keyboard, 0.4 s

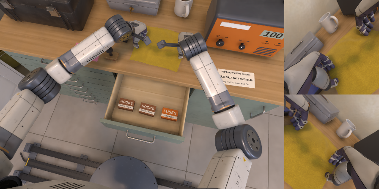R 140 713 454, 0 100 1, 11 -1 99, 30, tips 15 23 124, 21 68 125, 4 69 125, -12 68 122, -28 69 109. L -37 712 509, 1 100 1, -47 1 -88, 30, tips 15 -23 125, 21 -68 125, 4 -69 125, -12 -68 122, -28 -69 109. Base. Camera 890, -4 94 34, 100 4 0

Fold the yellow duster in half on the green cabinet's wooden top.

R> x12 thumb 0 5 0 index 0 -6 0 middle 0 -5 0 ring 0 -6 0 little 0 -6 0 L> x14 thumb 0 -7 0 index 0 6 0 middle 0 5 0 ring 0 6 0 little 0 6 0
